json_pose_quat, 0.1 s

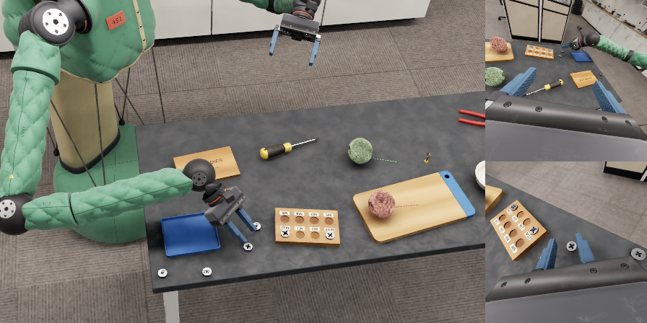R 857 -335 61, 79 -1 -62, -1 -100 0, 37. L 677 141 259, 32 -88 -34, -93 -36 7, 110. Camera 1342 -1195 1611, -32 53 -78, 82 57 5
{"right": {"position": [0.857, -0.335, 0.061], "rotation": [0.003, 0.899, -0.004, 0.437], "gripper": 0.037}, "left": {"position": [0.677, 0.141, 0.259], "rotation": [0.347, 0.689, -0.445, 0.456], "gripper": 0.110}}

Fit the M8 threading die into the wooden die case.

{"right": {"position": [0.859, -0.336, 0.054], "rotation": [0.003, 0.899, -0.004, 0.438]}, "left": {"rotation": [0.347, 0.688, -0.445, 0.456]}}
